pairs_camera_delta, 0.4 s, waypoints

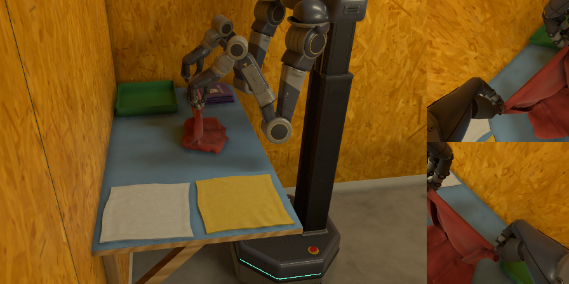R -79 -237 1532, -4 87 49, -95 12 -30, 0, tips 10 46 123, 18 54 126, 2 56 126, -12 48 122, -28 50 109. L -47 -130 1345, -5 87 50, 100 5 0, 0, tips 15 -40 126, 21 -53 127, 5 -53 125, -13 -47 122, -27 -49 109. Base. Camera 1564, -1 -87 -50

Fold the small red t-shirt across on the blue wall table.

R: position x=-16 y=-8 z=-2 rotation rx=+0.0 ry=+0.7 rz=-0.2 thumb thumb_x=+8 thumb_y=+28 thumb_z=-15 index index_x=+2 index_y=-18 index_z=-8 middle middle_x=+2 middle_y=-9 middle_z=-4 ring ring_x=+0 ring_y=-1 ring_z=+0 little little_x=+0 little_y=+0 little_z=+0 | L: position x=-16 y=-8 z=-2 rotation rx=+0.0 ry=-0.2 rz=-0.7 thumb thumb_x=+4 thumb_y=-37 thumb_z=-19 index index_x=-1 index_y=+21 index_z=-10 middle middle_x=+0 middle_y=+9 middle_z=-5 ring ring_x=+0 ring_y=-1 ring_z=+0 little little_x=+0 little_y=+0 little_z=+0 | base forward=+0 left=+0 turn_left=+0.0
